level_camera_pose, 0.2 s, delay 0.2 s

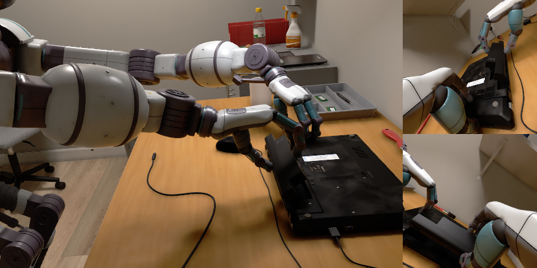R 136 375 740, 55 84 -1, 84 -55 -1, 47, tips 22 23 153, 29 90 155, 6 91 154. L 224 423 935, 16 95 -26, -46 30 83, 38, tips 21 -27 153, 30 -84 154, 6 -87 154. Camera 465, -4 39 92, 100 9 0
R534594435555584499584445499047t500500500i500500500m500500500 L556606484516595474454530583038t500500500i500500500m500500500

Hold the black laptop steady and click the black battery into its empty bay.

R535594435558582499582442499032t503531493i500480495m500490497 L556607484515596475454530584024t501495499i500501500m500503500
